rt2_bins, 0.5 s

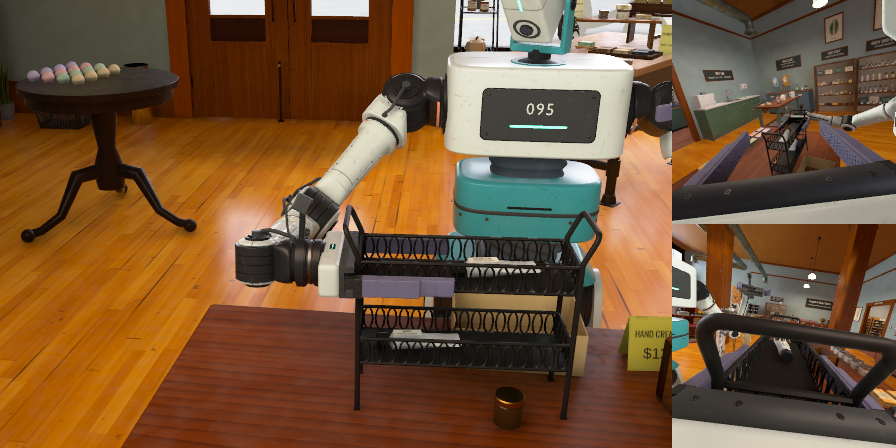R 548 -164 207, -5 100 1, 100 5 0, 128. L 375 196 377, 48 -88 -7, -88 -48 1, 128. Camera 1506 -182 635, -92 -13 -36, -13 99 0

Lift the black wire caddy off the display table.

0 128 128 128 128 128 128 76 128 128 128 128 128 128 0
